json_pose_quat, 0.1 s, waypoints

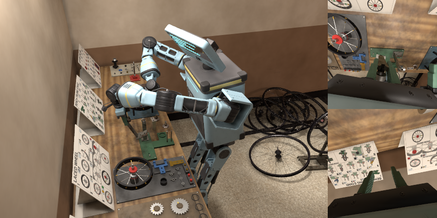R 475 -178 227, 83 0 -55, 0 100 0, 48. L 503 22 254, -19 -2 -98, -17 -98 5, 24. Base. Camera 572 1213 1166, -19 -79 -58, -97 24 -1
{"right": {"position": [0.475, -0.178, 0.227], "rotation": [0.473, 0.001, 0.881, 0.000], "gripper": 0.048}, "left": {"position": [0.503, 0.022, 0.254], "rotation": [0.017, 0.991, -0.087, -0.097], "gripper": 0.024}, "base": [0.000, 0.000, 0.000]}

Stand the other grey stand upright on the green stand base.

{"right": {"position": [0.474, -0.177, 0.227], "rotation": [0.475, 0.006, 0.880, -0.001]}, "left": {"position": [0.485, 0.025, 0.246], "rotation": [0.041, 0.978, -0.191, -0.079], "gripper": 0.000}}
